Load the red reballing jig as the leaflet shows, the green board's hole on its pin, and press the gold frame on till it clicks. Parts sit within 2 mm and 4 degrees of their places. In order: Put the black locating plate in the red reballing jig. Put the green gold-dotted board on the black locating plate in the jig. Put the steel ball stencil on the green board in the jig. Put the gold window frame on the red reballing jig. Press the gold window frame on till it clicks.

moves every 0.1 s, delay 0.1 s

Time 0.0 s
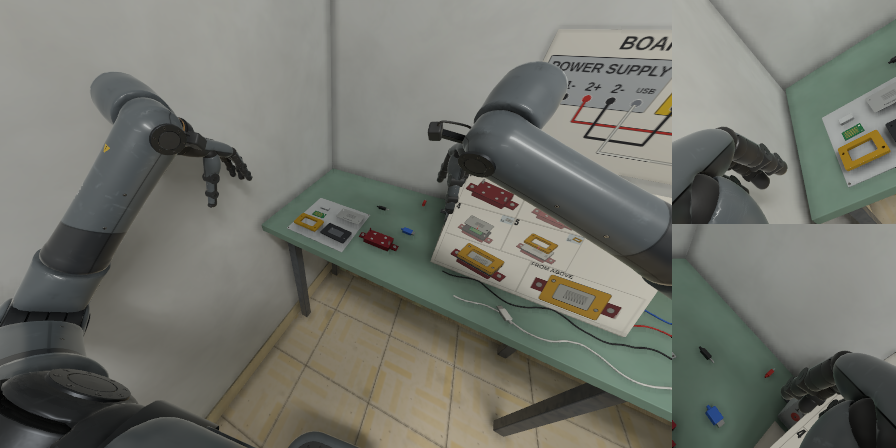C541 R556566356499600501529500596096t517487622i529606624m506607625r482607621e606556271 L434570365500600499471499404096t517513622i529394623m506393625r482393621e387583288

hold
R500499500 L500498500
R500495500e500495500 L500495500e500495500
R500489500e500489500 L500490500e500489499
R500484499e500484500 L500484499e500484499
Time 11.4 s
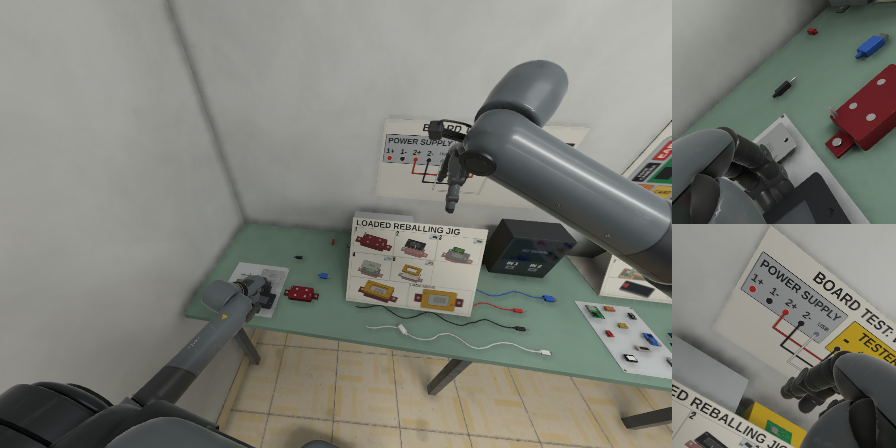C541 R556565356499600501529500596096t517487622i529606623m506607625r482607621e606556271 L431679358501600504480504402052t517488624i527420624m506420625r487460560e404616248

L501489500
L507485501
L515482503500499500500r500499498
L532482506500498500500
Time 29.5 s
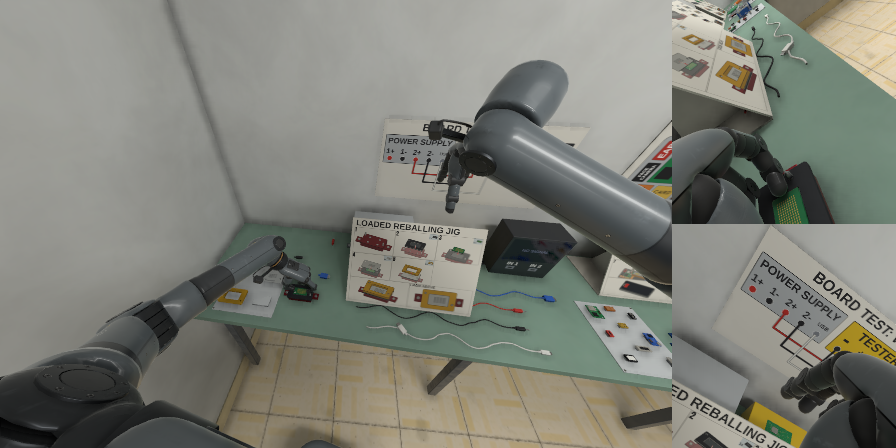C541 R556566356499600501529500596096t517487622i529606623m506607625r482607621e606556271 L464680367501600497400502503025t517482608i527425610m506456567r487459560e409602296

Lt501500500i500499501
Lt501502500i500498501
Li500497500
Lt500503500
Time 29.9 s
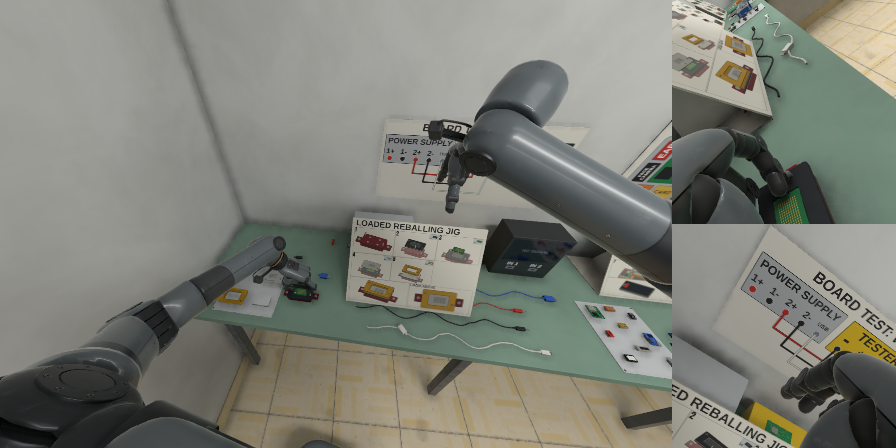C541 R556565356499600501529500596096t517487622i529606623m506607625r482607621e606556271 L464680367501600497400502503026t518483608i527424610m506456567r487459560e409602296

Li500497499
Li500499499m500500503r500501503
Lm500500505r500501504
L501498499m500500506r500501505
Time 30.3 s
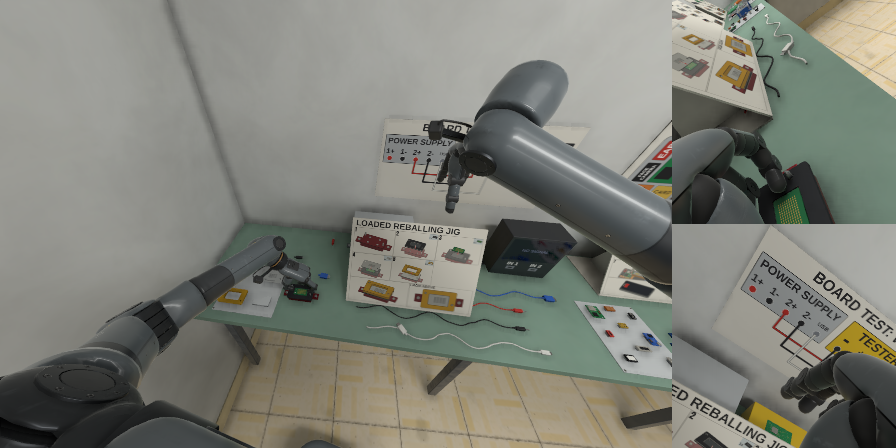C541 R556566356499600501529500596096t517487622i529606623m506607625r482607621e606556271 L464680367501600497400501503030t517485608i527421609m506456568r487459560e409602296

L501496500r500500504
L500492500m500500503
L500487500i500501500
L500483499r500500501
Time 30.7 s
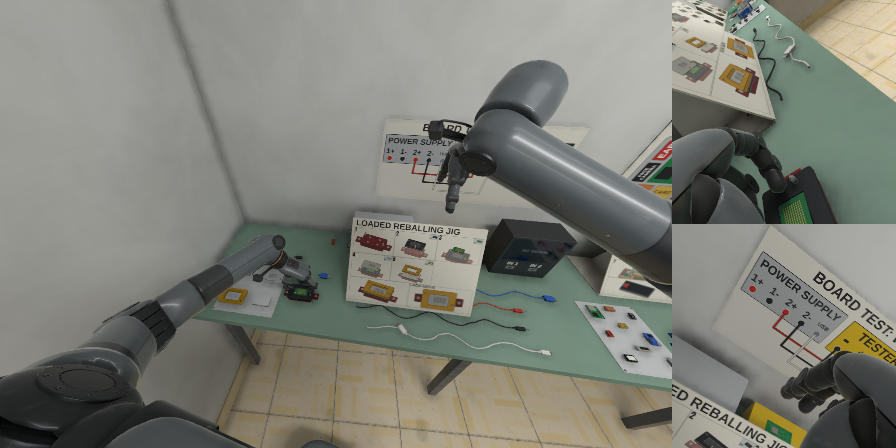C541 R556566356499600501529500596096t517487622i529606623m506607625r482607621e606556271 L464677367501600497400501503030t517485608i527422609m506456574r487460566e408601295

L500482500
L500488500
hold
hold
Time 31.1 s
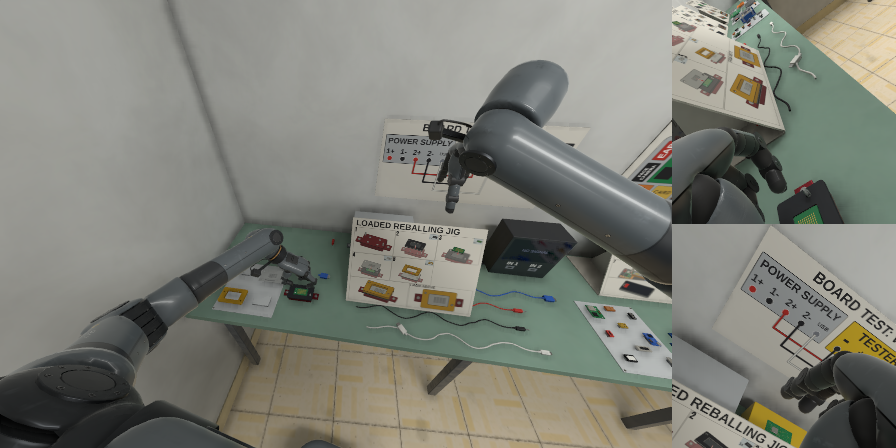C541 R556565356499600501529500596096t517487622i529606624m506607625r482607621e606556271 L464671367501600497400501503029t517485608i527422609m506456575r487460567e405599295

hold
hold
L495498503500494499500t500503503i500497503
L490496506500486499500
L483497508501476500500
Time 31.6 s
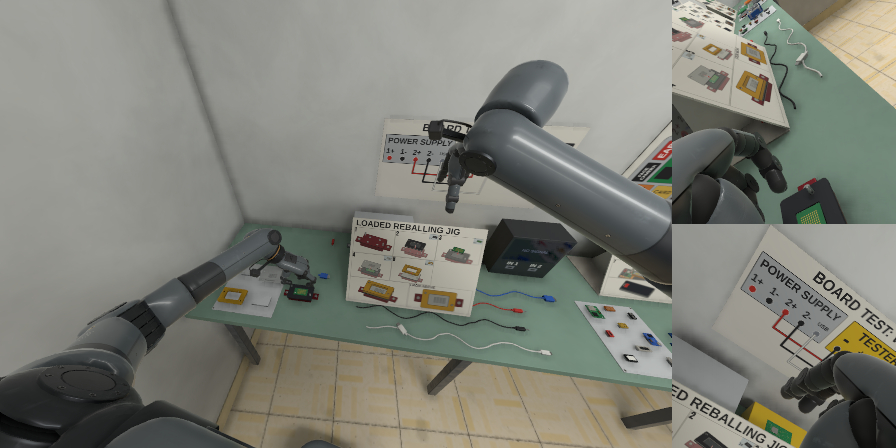C541 R556566356499600501529500596096t517487622i529606624m506607625r482607621e606556271 L463671368502600497400502496031t517486609i527421611m506456575r487460567e404599294

L479498511501469500500
L476498513501465500500
L475499513501463500500
L475500513501463501500
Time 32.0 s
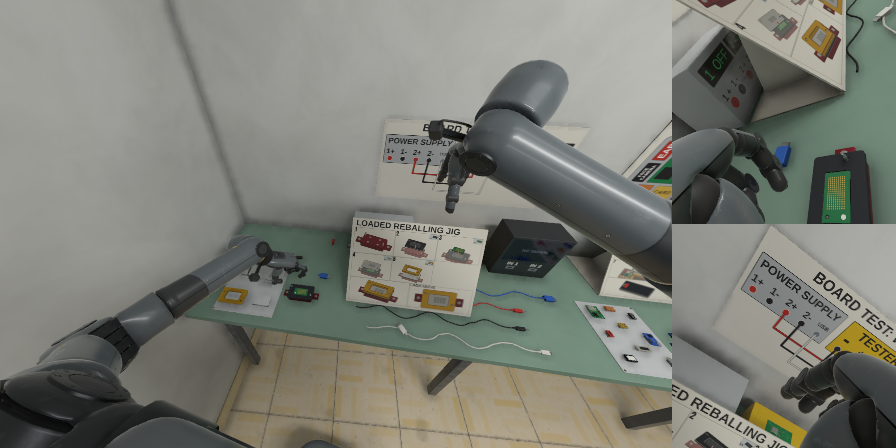C541 R556565356499600501529500596096t517487622i529606623m506607625r482607621e607556271 L454670373503600498413502451034t517488611i527419612m506456575r487460567e398599286

L476501513501463501500
L476501513501463500500
L476502513501463501500
L476503513501464502500
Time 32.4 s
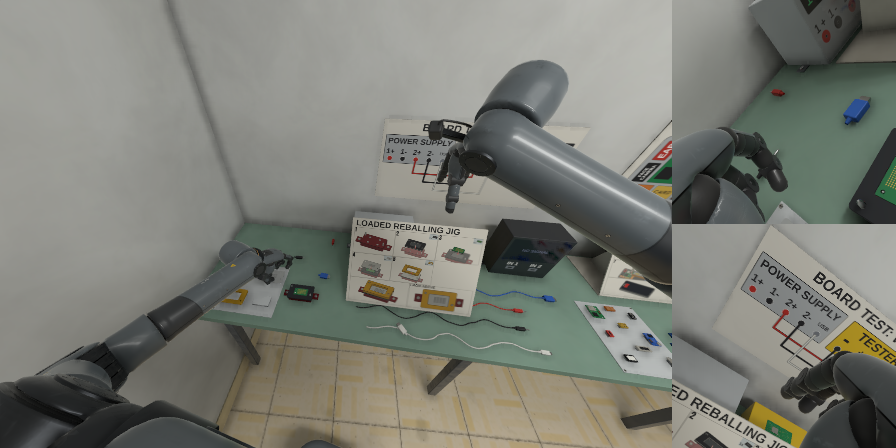C541 R556565356499600501529500596096t517487622i529606623m506607625r482607621e606556271 L443670379503600500452501412034t517488611i527419612m506456575r487460567e396604277

L478504512501466501500
L483506509501474501500
L489506506500483502500
L495504503500491501500
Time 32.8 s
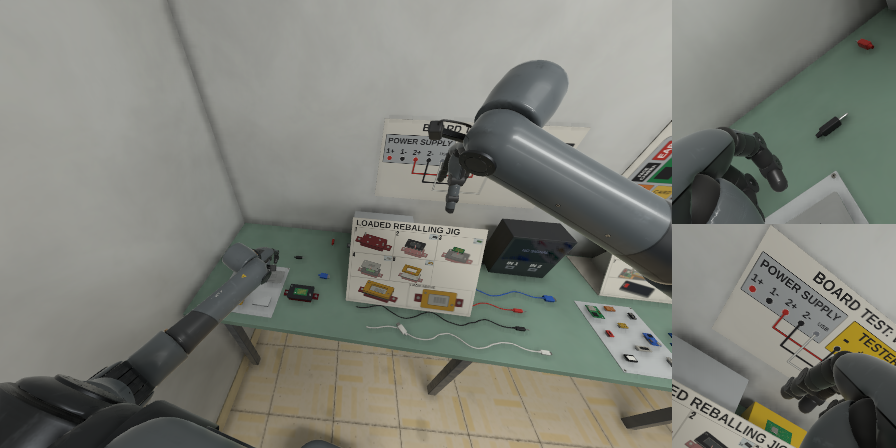C541 R556566356499600501529500596096t517487622i529606623m506607625r482607621e606556271 L434672384501600502494502400034t517488611i527419612m506456575r487460567e405612273

hold
hold
L500500499
L500501499
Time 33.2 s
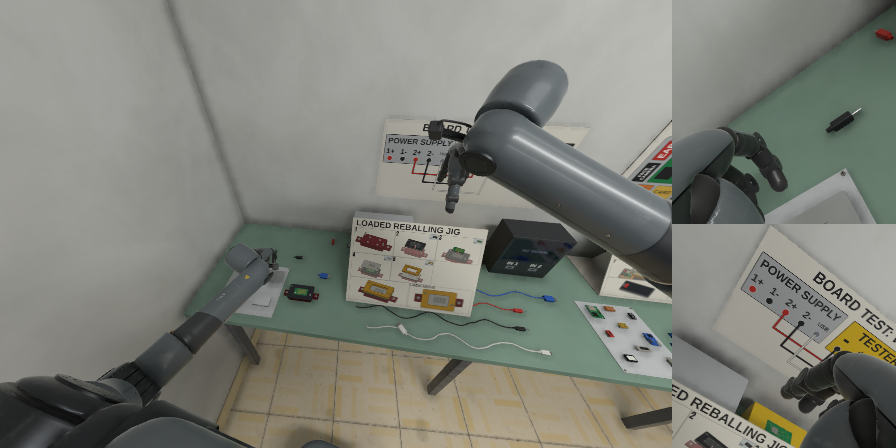C541 R556565356499600501529500596096t517487622i529606624m506607625r482607621e606556271 L434673384501600502499502400034t517488611i527419612m506456575r487460567e408614273

L499509500
L499517501
L500517501
L500514500
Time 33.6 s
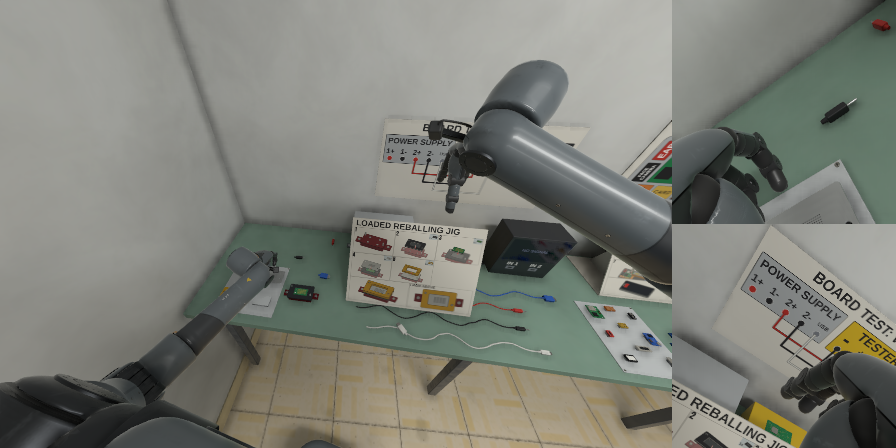C541 R556565356499600501529500596096t517487622i529606623m506607625r482607621e606556271 L433677384500600501499502400034t517488611i527419612m506456575r487460567e409615274

L500510500
L500506500
hold
hold
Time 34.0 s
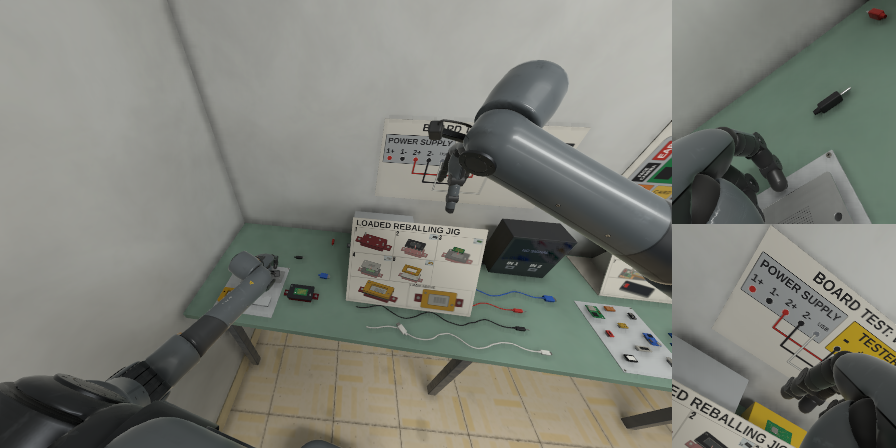C541 R556566356499600501529500596096t517487622i529606623m506607625r482607621e606556271 L433681384500600502499502400034t517488611i527419612m506456575r487460567e410615274

hold
L500501500
L500502500500500501500
L500502500
L500503499
L500503499
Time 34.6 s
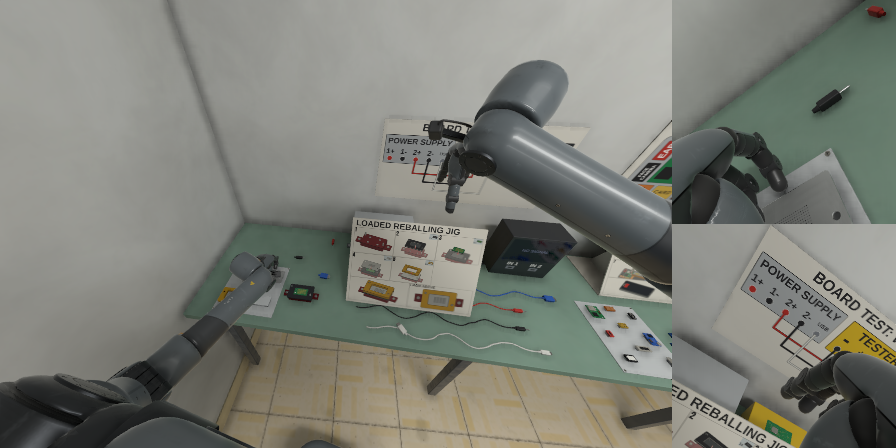C541 R556566356499600501529500596096t517487622i529606623m506607625r482607621e606556271 L433682384500600502499502400034t517488611i527419612m506456575r487460567e411616274

L500502500
L500501500
hold
hold
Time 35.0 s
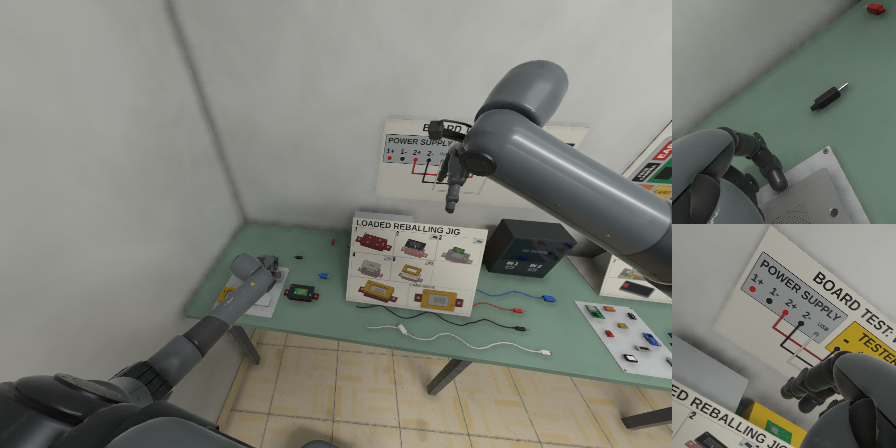C541 R556565356499600501529500596096t517487622i529606623m506607625r482607621e606556271 L433683384500600502499502400034t517488611i527419612m506456575r487460567e411616274

hold
Lt500495497
Lt500497500i500503500m500500499r500500499
Lt500496500i500505499m500500497r500500497
Lt500498501
Lm500500497r500500497
Lm500500497r500500497
Lm500500497r500500497
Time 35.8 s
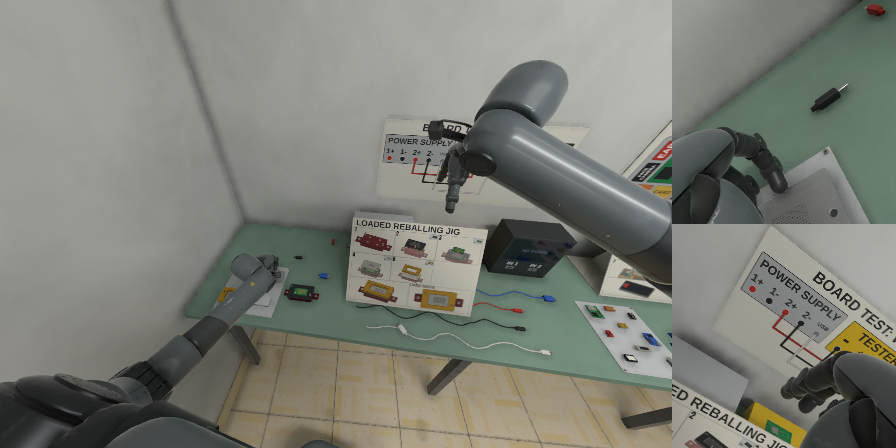C541 R556565356499600501529500596096t517487622i529606624m506607625r482607621e606556271 L433682384500600502499502400030t517486610i527422611m506456572r487460564e411616274

Lm500500497r500500497
Lm500500497r500499498
Lt500498499m500500497r500499498
hold
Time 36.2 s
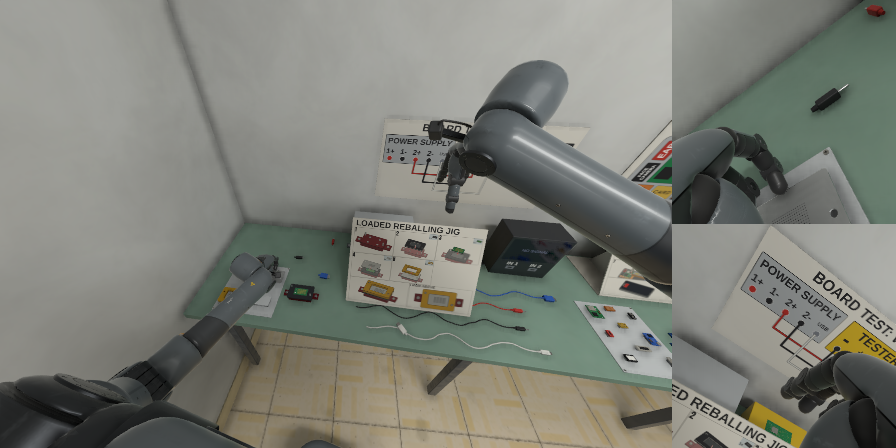C541 R556565356499600501529500596096t517487622i529606623m506607625r482607621e606556271 L433682385500600502499502400029t517485610i527423611m506456568r487459560e411616274

L500501500r500499499
Li500502499
L500500500
hold
L500499500
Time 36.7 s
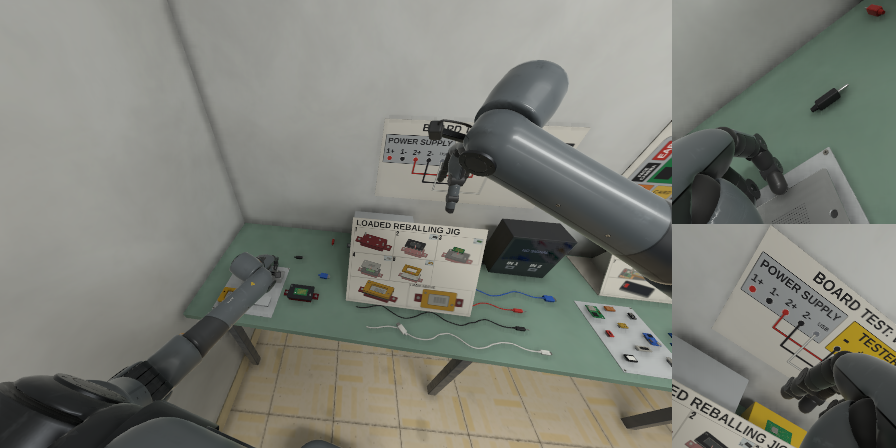C541 R556566356499600501529500596096t517487622i529606624m506607625r482607621e606556271 L434682384500600502499502400028t517484609i527423611m506456566r487458559e411616274

L500498500t500498500
L500497500
L499496500
L500493500
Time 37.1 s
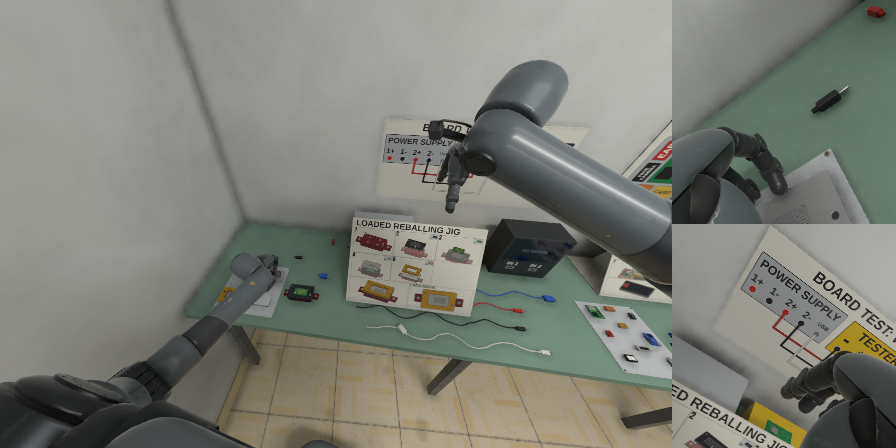C541 R556565356499600501529500596096t517487622i529606623m506607625r482607621e606556271 L434682384500600502499502400028t517484609i527424610m506456566r487458559e411616274

L501490499
L506486496
L514483490
L526483483
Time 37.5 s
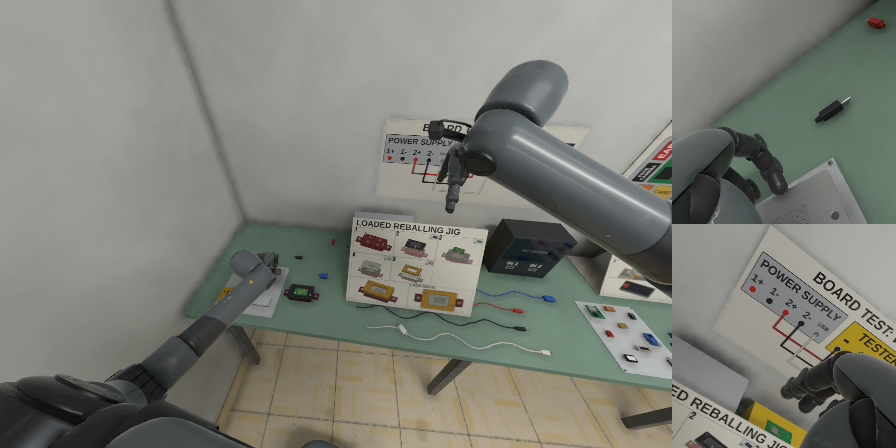C541 R556566356499600501529500596096t517487622i529606623m506607625r482607621e607556271 L435677383500600502499502400028t517484610i527424610m506456566r487458559e410615273

L535487476
L540491474
L541496473
L537500475
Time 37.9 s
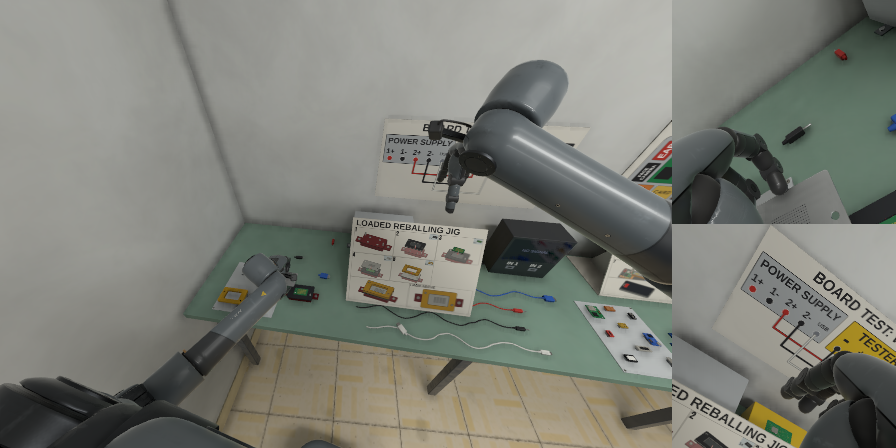C541 R556565356499600501529500596096t517487622i529606624m506607625r482607621e606556271 L451671373500600502499502400028t517484610i527424610m506456566r487458559e412619266

L529503480500500501500
L520505487
L512508492
L506507496
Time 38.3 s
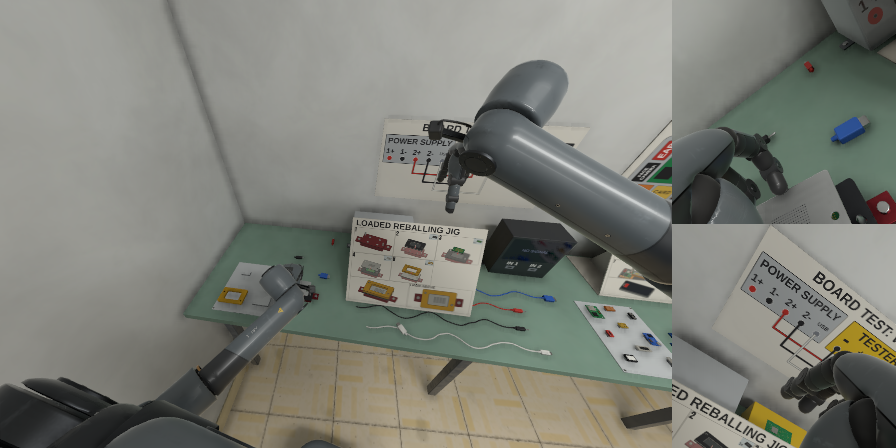C541 R556565356499600501529500596096t517487622i529606623m506607625r482607621e606556271 L462673365499600502499502400028t517484610i527424610m506456566r487458559e418622261

hold
hold
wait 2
L502502502498499497500
L503504503497498495500
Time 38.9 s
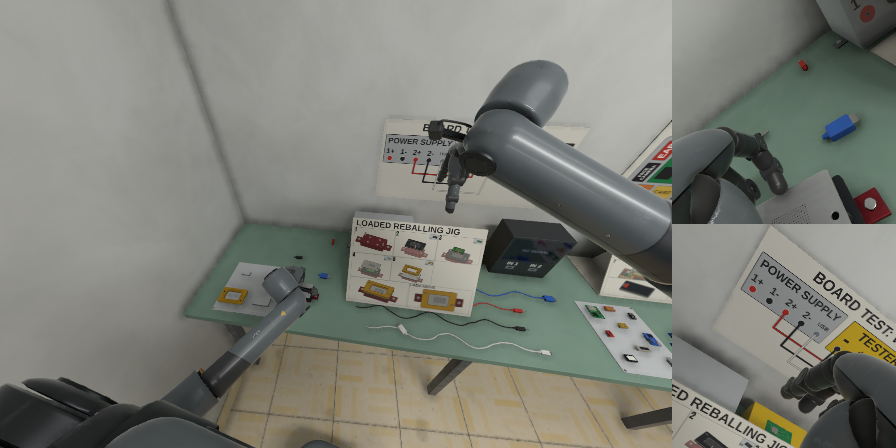C541 R556565356499600501529500596096t517487622i529606623m506607625r482607621e606556271 L463674364499600502499502400028t517484610i527424610m506456566r487458559e419622261

L502505502498499496500
L500505500
L499507499
L500508499
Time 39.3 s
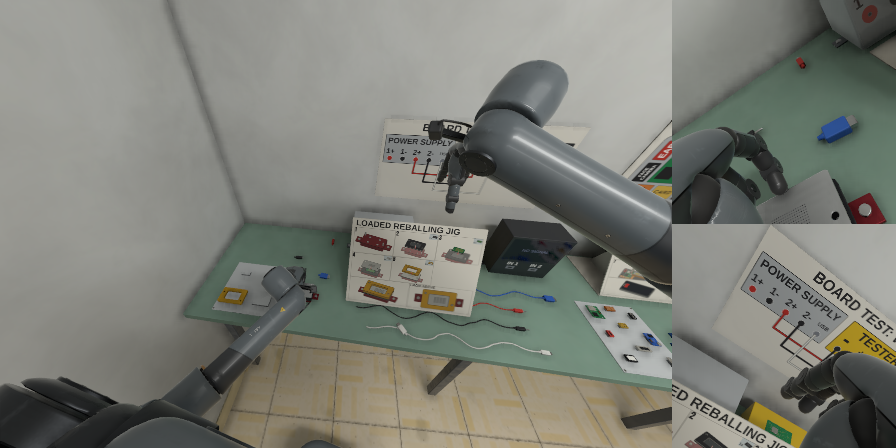C541 R556566356499600501529500596096t517487622i529606623m506607625r482607621e606556271 L464676365504600499501499400028t517484610i527424610m506456566r487458559e420622262

L500507500
L500505500
L500503500
hold
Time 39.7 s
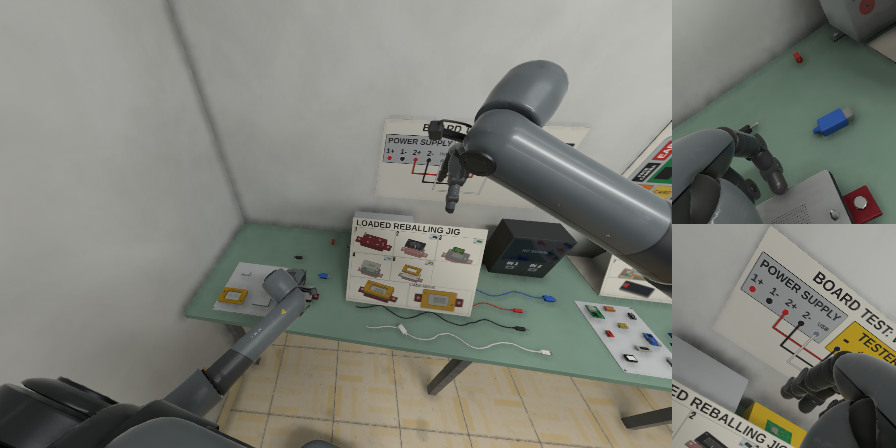C541 R556565356499600501529500596096t517487622i529606624m506607625r482607621e606556271 L464679365504600499501499400028t517484609i527423610m506456566r487458559e420623262

hold
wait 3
Lt500500501i500500501m500500502r500501502
Lt500503502i500496504m500500506r500501505
Lt500506504i500494505m500500506r500502507
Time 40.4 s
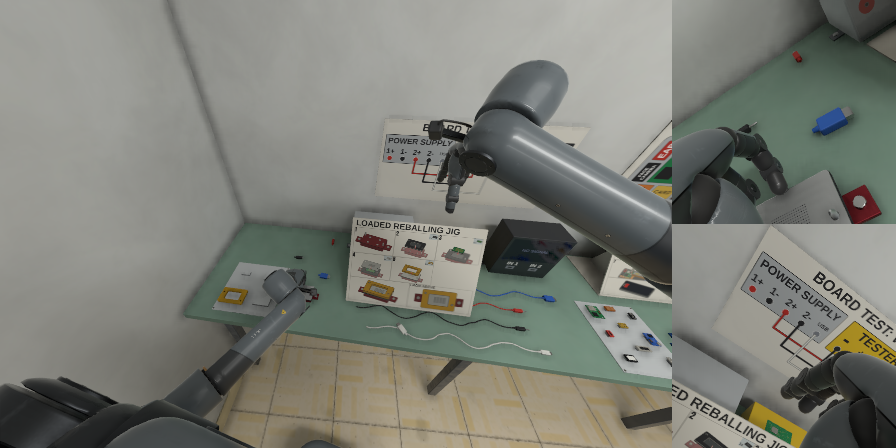C541 R556566356499600501529500596096t517487622i529606623m506607625r482607621e606556271 L464679365504600499501499400028t517484610i527423611m506456566r487458559e420623262

Li501493505m500500506r500500506
Lt500505503i500494503m500500504r500500504
Li500498501
hold
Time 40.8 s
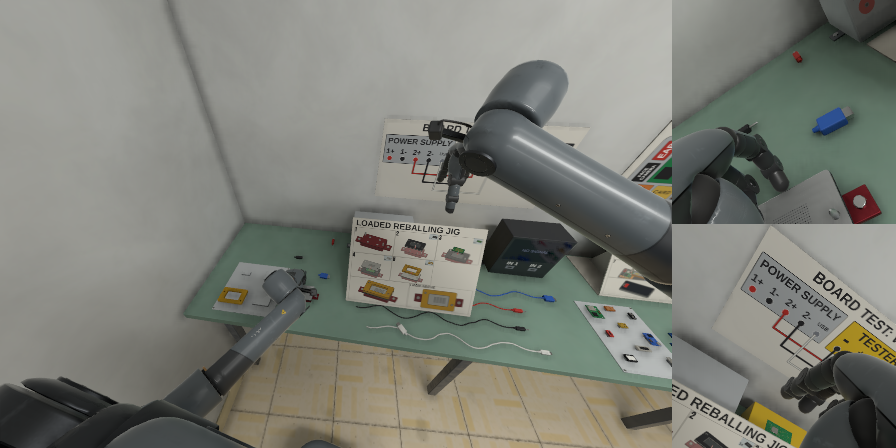C541 R556566356499600501529500596096t517487622i529606623m506607625r482607621e606556271 L464679365504600499501499400037t517489614i527417616m506456574r487459566e420623262

hold
L500498500i500501500
L500496500
L500491500
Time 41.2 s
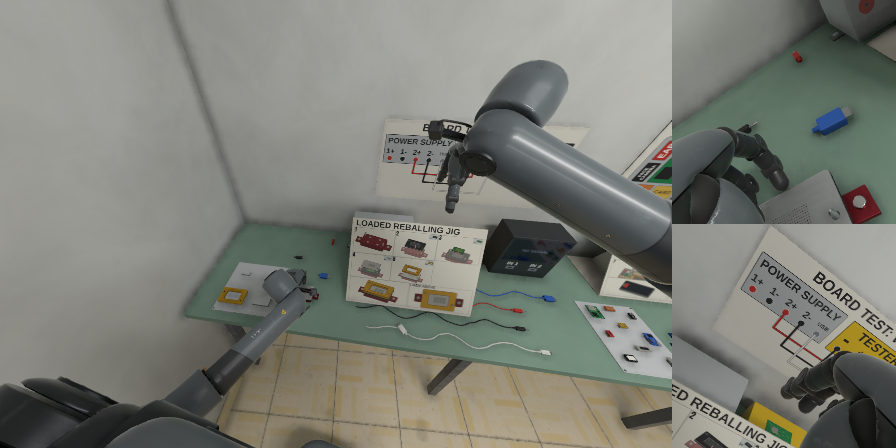C541 R556565356499600501529500596096t517487622i529606623m506607625r482607621e606556271 L464679365504600499501499400038t517491615i527416616m506456575r487459567e420623262

L500487500
L500483499
L500482499
L500489500
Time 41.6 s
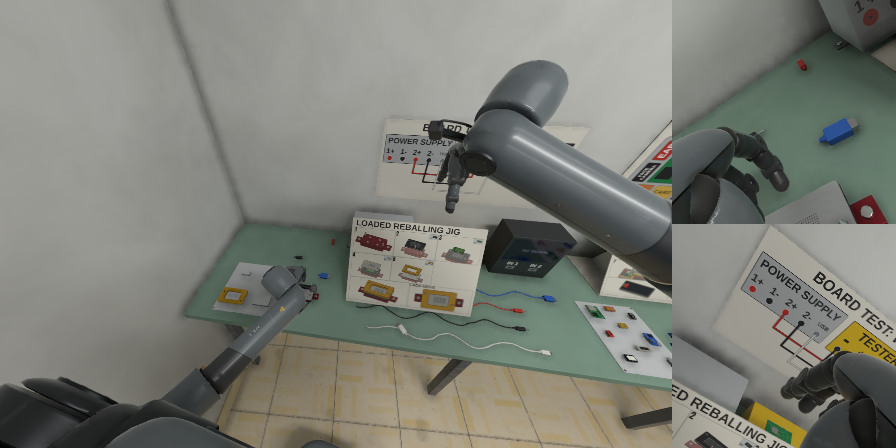C541 R556566356499600501529500596096t517487622i529606623m506607625r482607621e606556271 L464674365504600499501499400038t517491615i527417616m506456575r487459567e419622262

L500496500
hold
hold
hold
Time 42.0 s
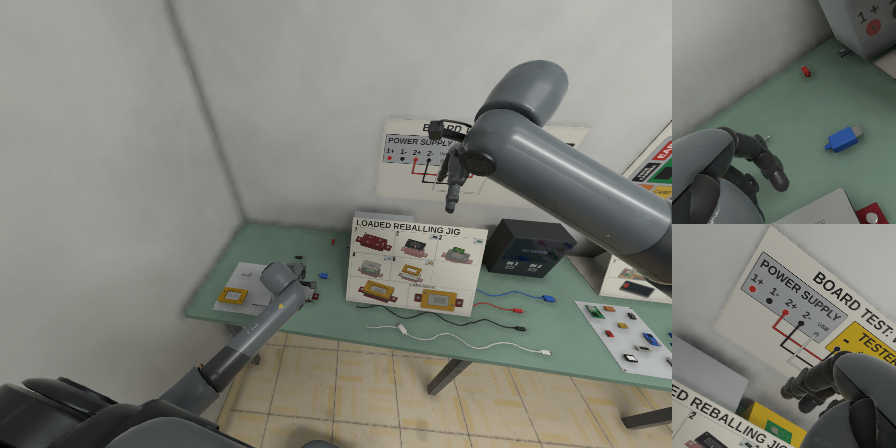C541 R556566356499600501529500596096t517487622i529606624m506607625r482607621e606556271 L464671365504600499501499400038t517491615i527417616m506456575r487459567e419622262

Lt500501502i500497503m500500504
Lt500508506i501489507m500498520
Lt500516508i502482507m500477541
Lt500519505i502482504m500445544
Lt501513502m500446529
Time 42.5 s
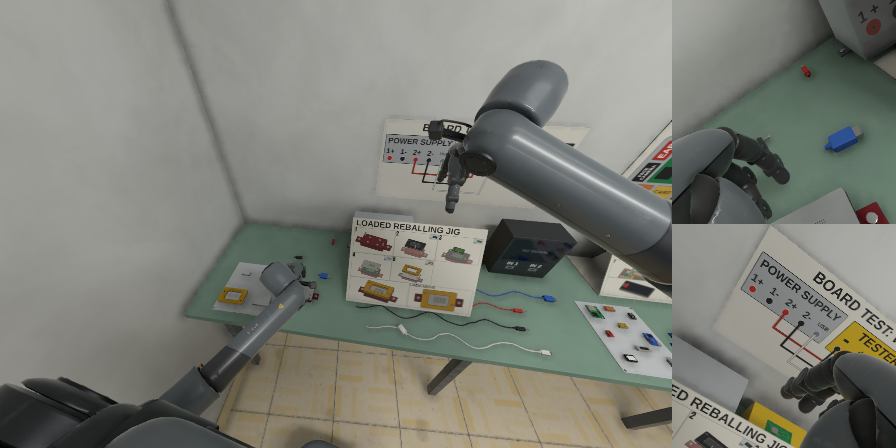C541 R556566356499600501529500596096t517487622i529606623m506607625r482607621e606556271 L464671365504600499501499400061t516502622i528402624m506447606r487459567e419622262

L500500500m500458509
Lt500503500i500499500m500481500
hold
L499500500t500498501i500502501m500504500
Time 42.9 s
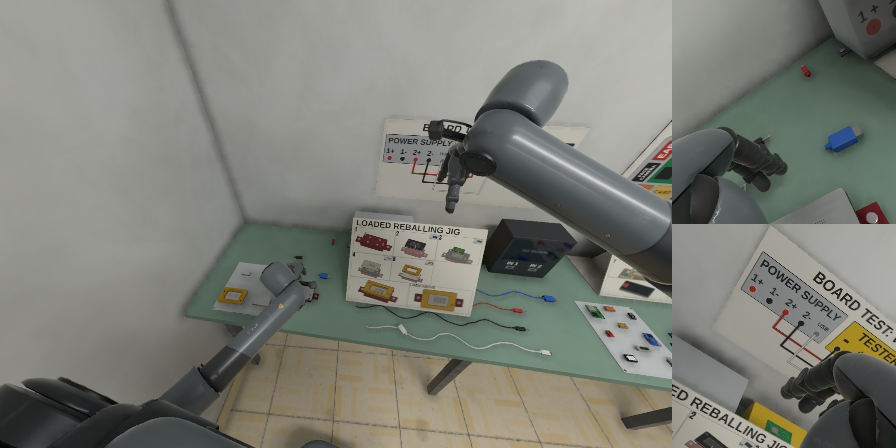C541 R556566356499600501529500596096t517487622i529606623m506607625r482607621e606556271 L464671365504600499501499400096t517513622i529395624m506395625r487459567e419622262

L493498500t500492502i499508501m500511500
L485497499501501500500t500486502i499512501m500512500e487495497
L473497498501502501500i499512500m500511500
L461498498501503501500t500489500i499510500m500505500
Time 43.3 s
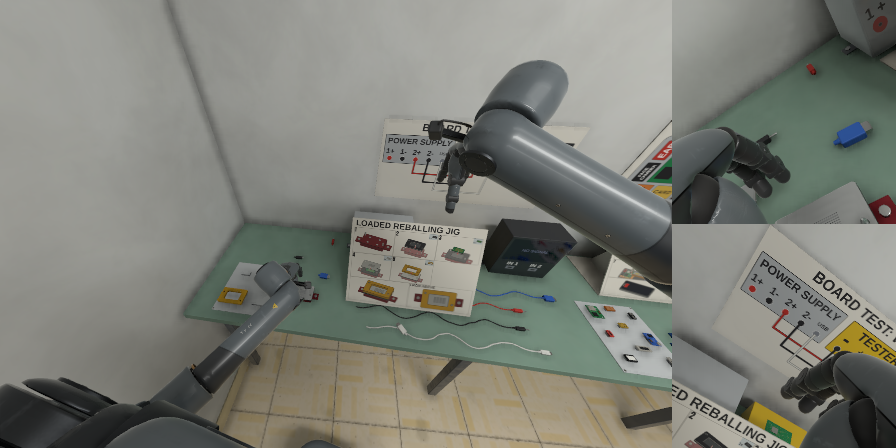C541 R556566356499600501529500596096t517487622i529606624m506607625r482607621e606556271 L459670365504600500500500400081t517503624i528405625m506405625r487459567e416621261

L451499497501504501500t500496500i500504500m500505500
L445499497501504501500t500497500i500504500m500504500
L443499497501504501500t500498500i500501500m500502500
L442501497501504501500t500488500i500506500m500505499r500500498
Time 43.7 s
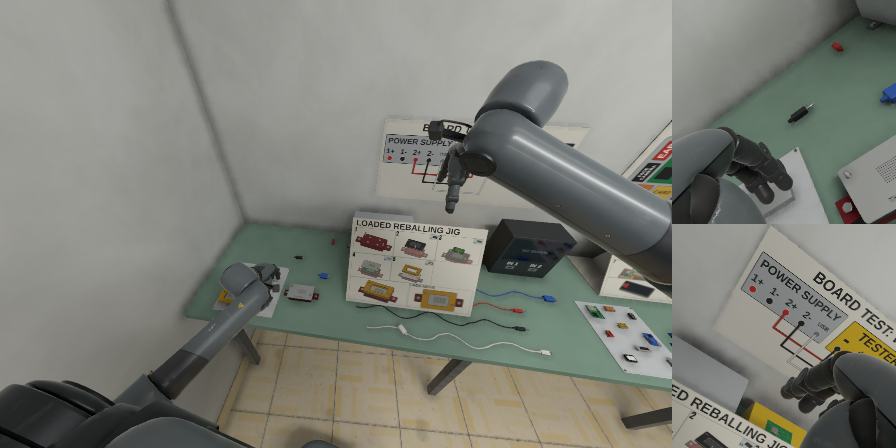C541 R556566356499600501529500596096t517487622i529606623m506607625r482607621e607556271 L438670364502600501494501400068t517496624i527412625m506412625r487459567e404616256

L443502497501504501500t500498500i500501500m500501500r500501500
L447502497501504501500t500493500i500505500m500505500r500500499
L457502497501503501500t500504500i500498500m500499501r500500501
L467503498501502500500m500499500
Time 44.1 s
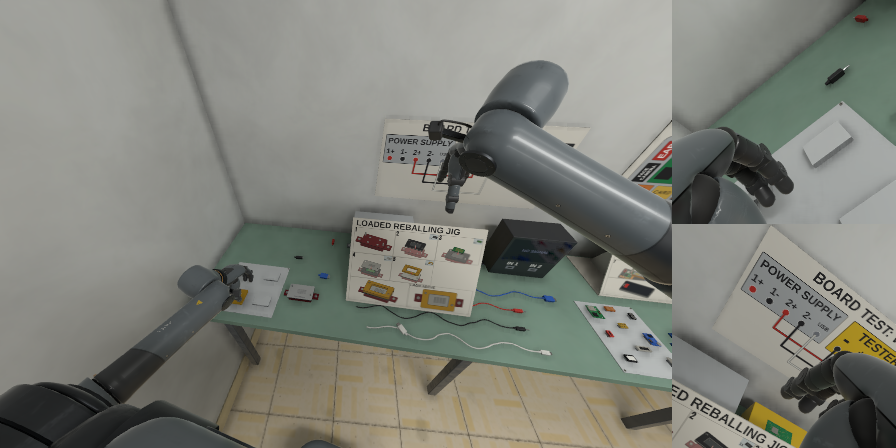C541 R556566356499600501529500596096t517487622i529606623m506607625r482607621e607556271 L414671363501600503488503401058t517489624i527416625m506415625r487460566e392606252

L478503499501502500500
L486504499
L493502500
hold
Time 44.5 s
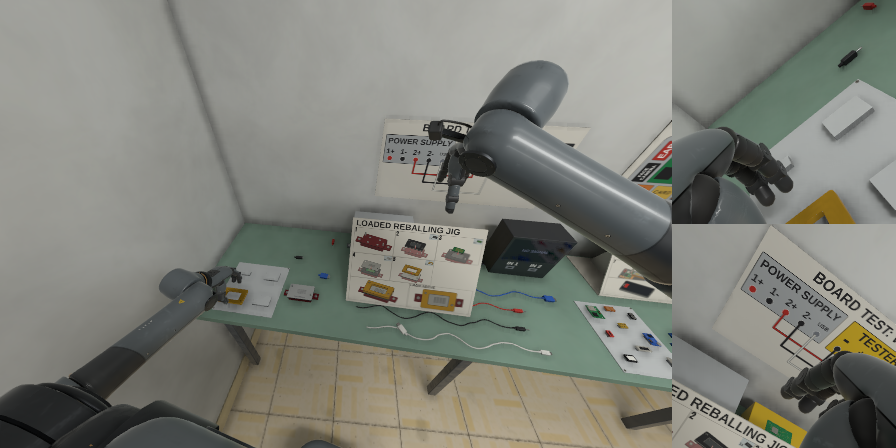C541 R556566356499600501529500596096t517487622i529606623m506607625r482607621e607556271 L405672362501600504485504401063t517493624i527414625m506413625r487459567e388601251

hold
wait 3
L501501499
L502501499
L501500500
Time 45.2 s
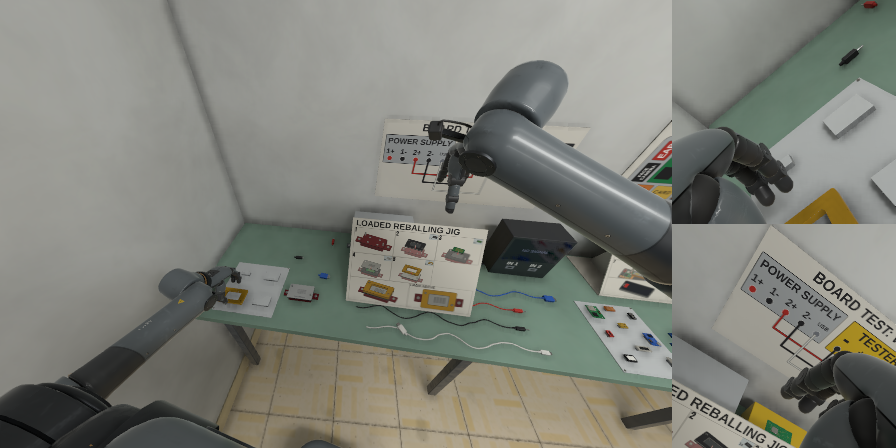C541 R556566356499600501529500596096t517487622i529606623m506607625r482607621e606556271 L405672362501600504485504401063t517493624i527413625m506413625r487459567e388601251

hold
hold
L499508500
L499515500
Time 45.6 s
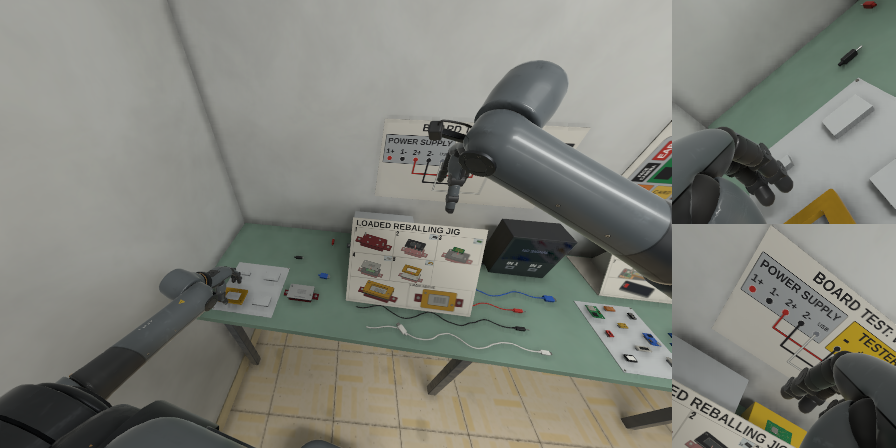C541 R556566356499600501529500596096t517487622i529606623m506607625r482607621e606556271 L405673362501600504485504401063t517493624i527413625m506413625r487459567e388601251

L500515500
L500512500
L500509500
L500505500
